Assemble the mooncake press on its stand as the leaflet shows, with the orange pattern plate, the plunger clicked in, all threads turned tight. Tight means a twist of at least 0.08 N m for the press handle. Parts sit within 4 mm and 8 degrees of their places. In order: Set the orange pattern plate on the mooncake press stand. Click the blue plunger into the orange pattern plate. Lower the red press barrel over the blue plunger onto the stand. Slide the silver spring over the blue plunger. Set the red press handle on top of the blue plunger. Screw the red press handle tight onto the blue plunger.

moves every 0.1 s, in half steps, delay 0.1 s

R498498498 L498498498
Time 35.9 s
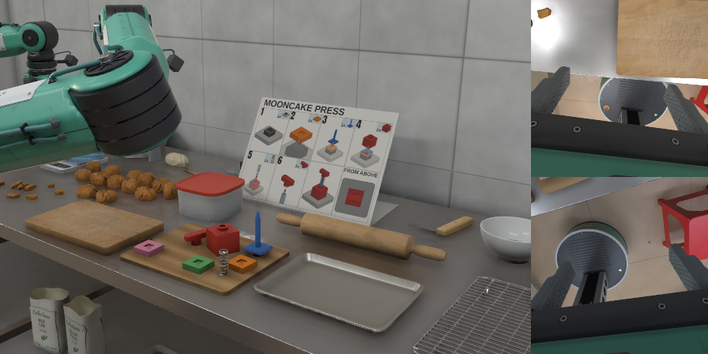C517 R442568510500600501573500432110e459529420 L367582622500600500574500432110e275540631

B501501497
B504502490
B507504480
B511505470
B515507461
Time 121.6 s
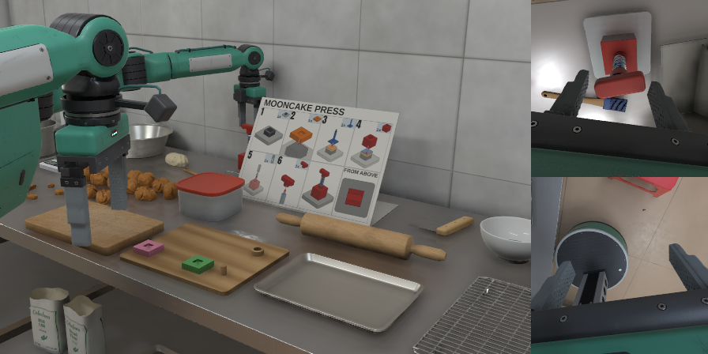C517 R448568427501600500486500401110e383528361 L490604712500600500574500433069e407553671

L498494500500392500500
L498498498500394500500
L498498498500392500500
L496496498500392500500
L496496498500392500500
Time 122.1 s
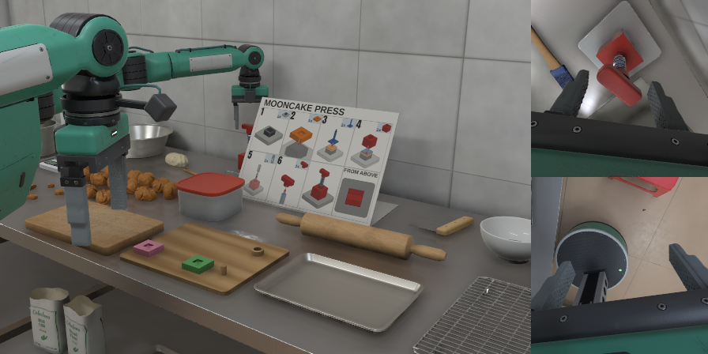C517 R448568427501600500485500401110e383528361 L490604713500600500597500524069e407553671

L498498498502394500500
L498498498500416500500
L498496498500458500500
L498496498
hold
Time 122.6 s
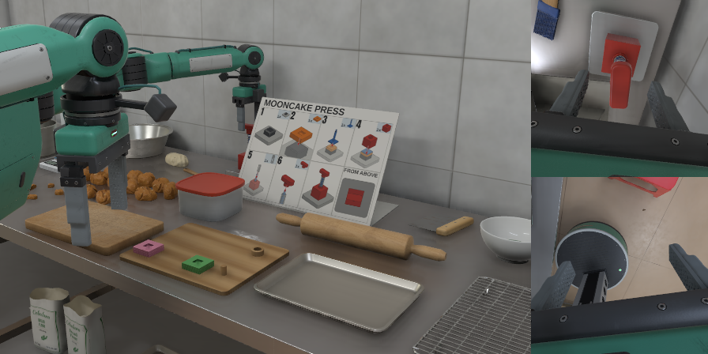C517 R448568427501600500486500401110e383528361 L490604713499600500560500580069e407554671

L498498498500500500460
L498498498500500500460
L498496498500500498460
L498496498500500498467
hold
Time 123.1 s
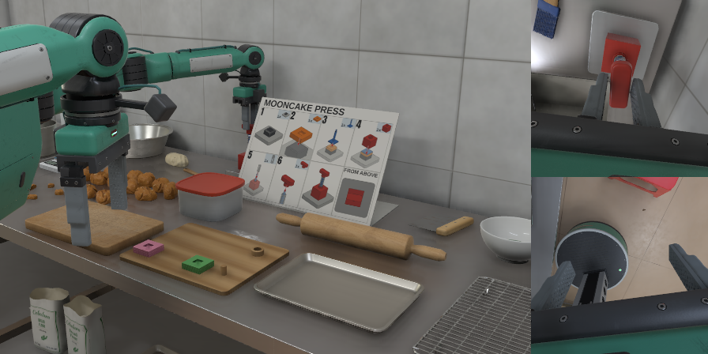C517 R448568427501600500486500401110e383528361 L490604712500600500560500580021e406554671

hold
Re502500500 L498496498500524500500e504492498
L498496498500566500500
L498496498502596500500
L496498498500606500500
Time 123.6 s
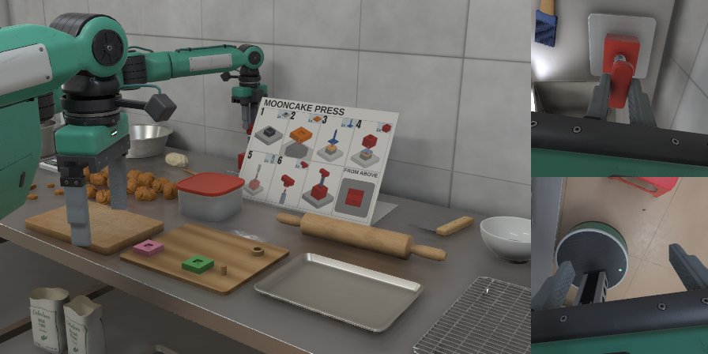C517 R448568427501600500485500401110e383528361 L490604713500600500576500565021e407553671

L496496498500608500500
L498496498500608500500
L498496498500608500500
L498496498500608500500
Re504500502 L498496496500608500500e506494498
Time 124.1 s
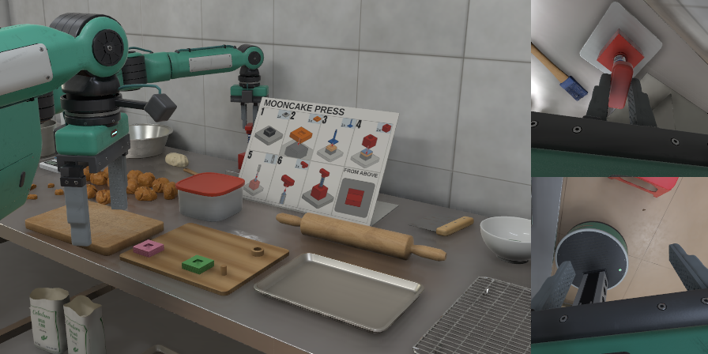C517 R448568427501600500486500401110e383528361 L490604713500600501596500473021e406553671

L498496496498608500500
L496496498498606500500
L496498498500606500500
L496498498500608500500
L496496498500608502500
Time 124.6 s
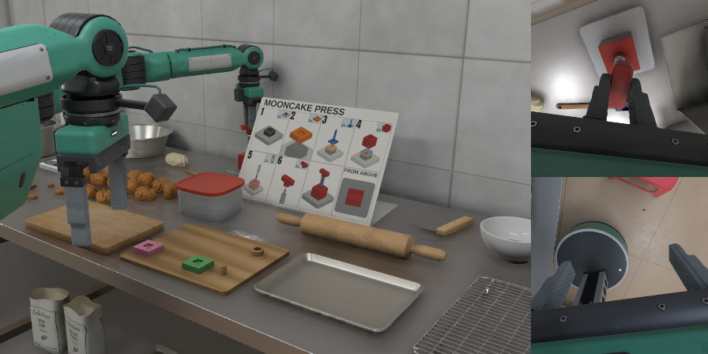C517 R448568427501600500485500401110e383528361 L490604713501600500532500405021e406553671

L496496498500608502500
L498496496500608502500
L498498496500560500540
Re504500502 L496498496500476500540e506494498
L496496498498416500536
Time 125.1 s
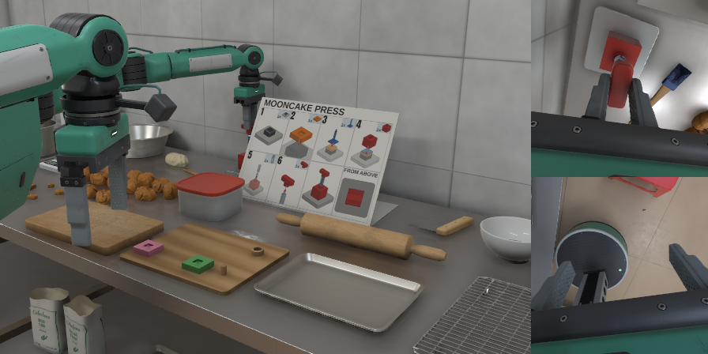C517 R448568427501600500486500401110e383528361 L490604712500600500449500414033e406554671

L498494498500396500500
L498498498500392502500
L498498498500392500500
L498496498500392500500
L496496498500392500500
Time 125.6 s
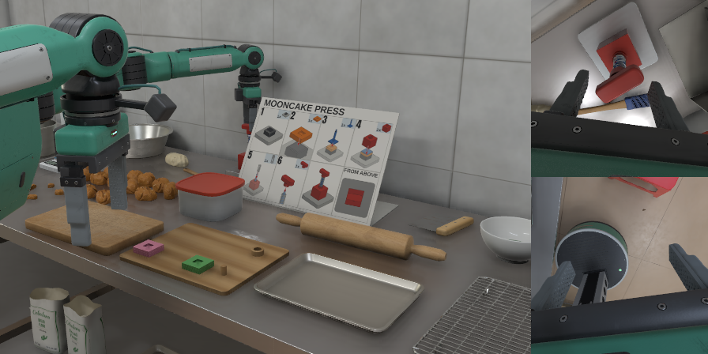C517 R448568427501600500485500401110e383529361 L490604712500600500542500409069e406553671

L498496498500392500500
L498498500500392500500e504496498
Re504504500 L498498498500392500500
L498498498500394500500e504498498
L498496498500394500500
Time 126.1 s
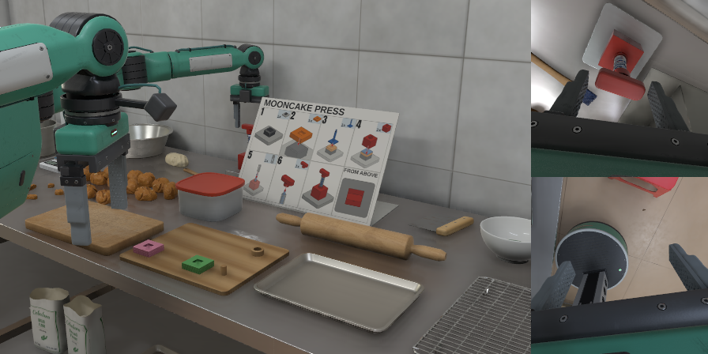C517 R448568427501600500486500401110e383529361 L490604712499600500599501485069e407553671

L498494498500392498500
L496498498500392500500
L498498498500392500500
L500496498500416500500
L498496498502458500500
